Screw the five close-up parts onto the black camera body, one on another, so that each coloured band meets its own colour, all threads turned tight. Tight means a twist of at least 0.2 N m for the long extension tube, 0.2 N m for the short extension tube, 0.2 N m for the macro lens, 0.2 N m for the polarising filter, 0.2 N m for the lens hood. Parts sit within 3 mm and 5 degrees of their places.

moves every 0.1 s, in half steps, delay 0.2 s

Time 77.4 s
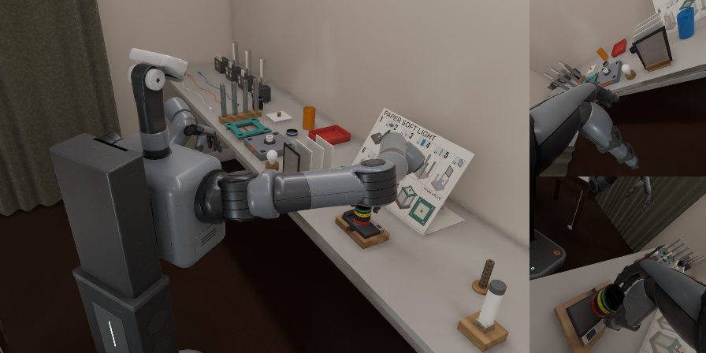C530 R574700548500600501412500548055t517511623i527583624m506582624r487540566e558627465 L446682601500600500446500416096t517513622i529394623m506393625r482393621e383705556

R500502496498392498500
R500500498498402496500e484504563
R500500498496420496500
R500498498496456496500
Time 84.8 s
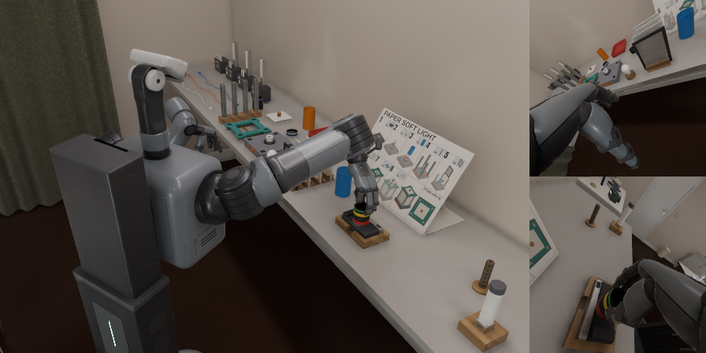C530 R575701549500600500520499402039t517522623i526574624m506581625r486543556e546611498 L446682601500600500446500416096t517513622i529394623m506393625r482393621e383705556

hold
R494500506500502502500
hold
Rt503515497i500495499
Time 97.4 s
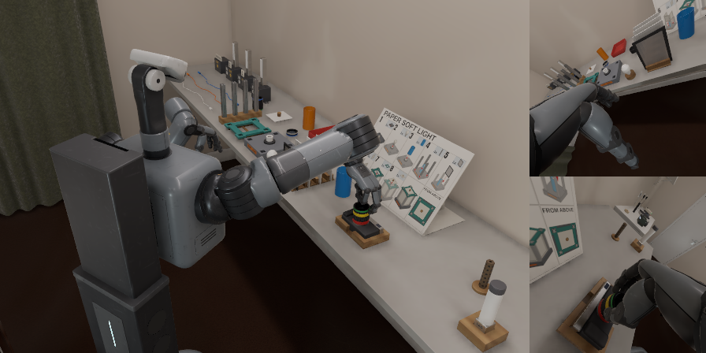C530 R575700549500600500558500419036t520519623i525565624m506577625r487541558e550612489 L446683601500600500446500416096t517513622i529394623m506393625r482393621e383705556

R498500496500442500500t496490500i502519500m500506500r500499506
R498498498500464500500t496492500i501513500m500502500r500499506
R500500498t498500500i500503500r500500504
R502500502t500504500i500498501
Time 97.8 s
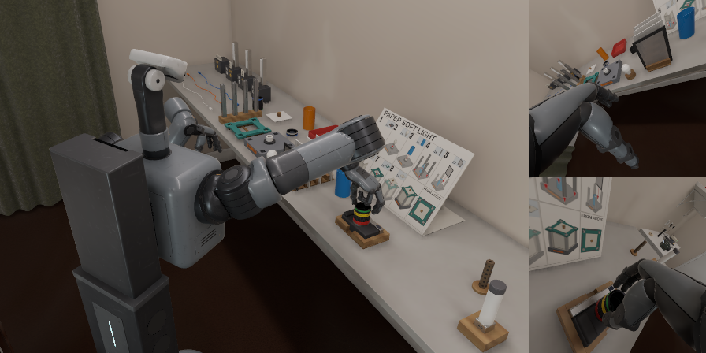C530 R574701549500600500586500449056t518509623i527581625m506583625r487540562e551609482 L445683601500600499446500416096t517513622i529394623m506393625r482393621e383705556

R500500502500500500500
Rt500504500i500497500m500497500r500500501
Rt500505500i500496500m500495500
Rt500505500i500496500m500495500
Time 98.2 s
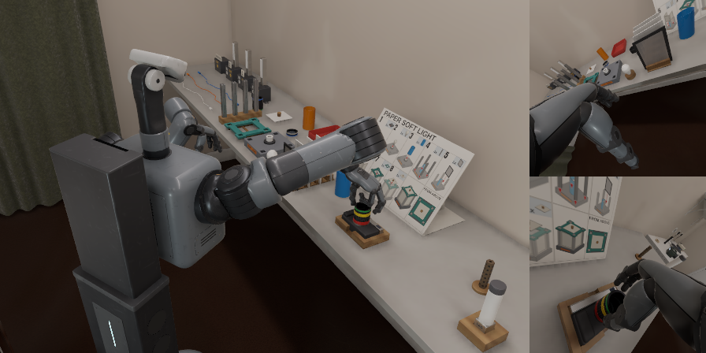C530 R574701549500600500589500453057t517510623i527584625m506583625r487540566e551609480 L446683601500600499446500416096t517513622i529394623m506393625r482393621e383705556

Rt500499500i500495500m500494500
Rt500499500i500495500m500494500
Ri499495500m500494500
Ri499494500m500499500
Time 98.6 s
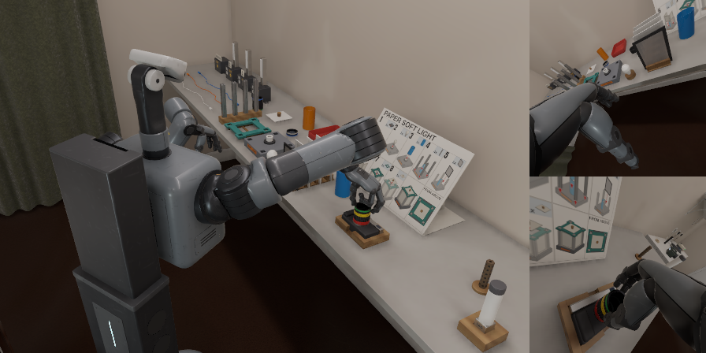C530 R574701549500600500588500453050t517511624i526578625m506576625r487540566e551609480 L446683601500600500446500416096t517513622i529394623m506393625r482393621e383705556

Ri499494500
Ri499494500m500501499
Ri499494500
Rt500506500i500497499m500497499
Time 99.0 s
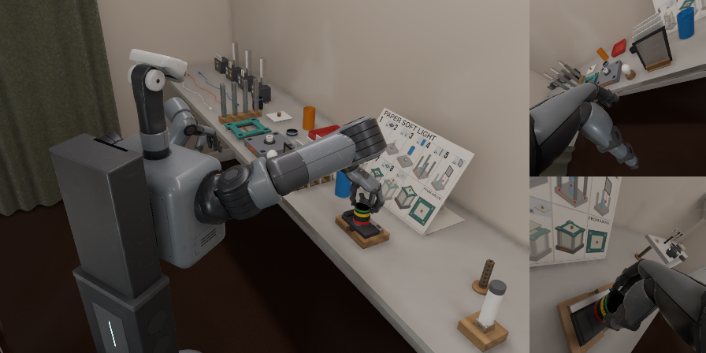C530 R575701549500600500588500453047t517510624i526572625m506575625r487540566e552609480 L446682601500600500446500416096t517513622i529394623m506393625r482393621e383705556

Rt501514499i500494498m500493498r500501498
Rt501522497i499491497m500490497r500500497
Rt501523496i499490497m500490497
R500500500500502500500t501523496i499488497m500489497r500500497
R500500500500520500500m500488497r500500497
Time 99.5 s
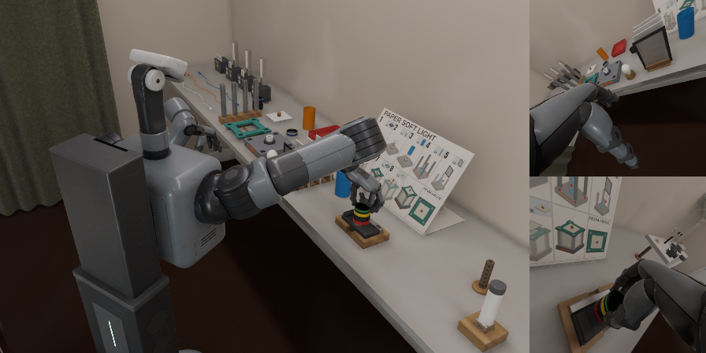C530 R574701549500600500588500453043t517513623i526570624m506573624r487540564e551609480 L446683601500600500446500416096t517513622i529394623m506393625r482393621e383705556

R500498500500540500500
R500500502500546500500t503522497r500500497
R498500502500544500500
R498500500500536500500t508522497i499491498r500501497
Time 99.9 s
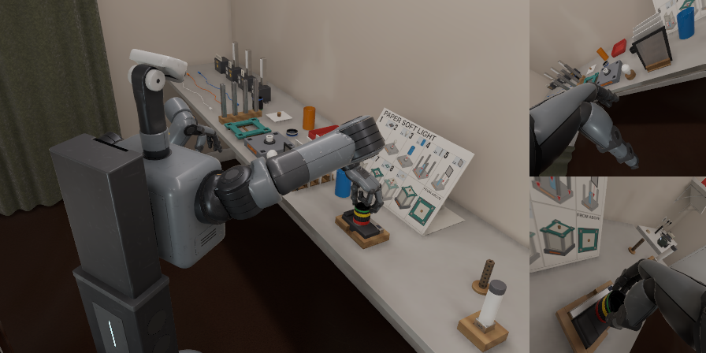C530 R575701549500600500578500437041t513514623i525568624m506574624r487540561e551610484 L446683601500600500446500416096t517513622i529394623m506393625r482393621e383705556

R496500500500528500500
R496502500500516502500t503518497m500486496r500501498e496498514
hold
hold
